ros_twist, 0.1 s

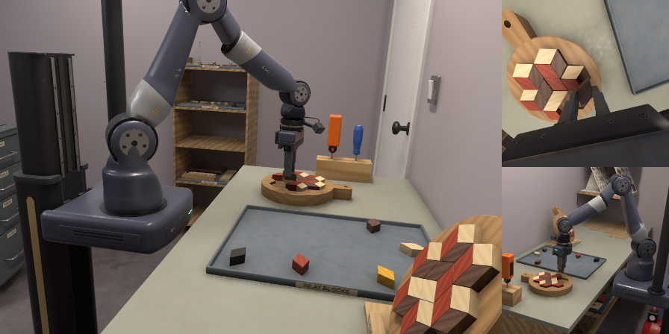R 426 244 95, 0 0 -100, -17 -99 0, 28. Base. Camera 514 -855 404, -17 95 -27, 98 19 4

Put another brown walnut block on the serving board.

twist: {linear: {x: -0.086, y: 0.174, z: -0.011}, angular: {x: 0.07, y: 0.02, z: 0.37}}
gripper: {position: 0.000}
cmd_vel: {linear: {x: 0.000, y: 0.000}, angular: {z: 0.00}}
